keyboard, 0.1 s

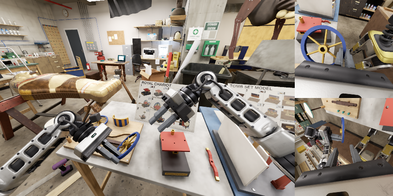R 33 244 251, -72 64 -26, 66 75 0, 37. L -102 340 193, 80 52 -31, -35 -2 -94, 7. Base. Camera 489, 0 49 87, 100 0 0

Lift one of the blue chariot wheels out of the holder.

R> a7 f10 w6 k4 e1 j1 x7 L> d1 e1 x7
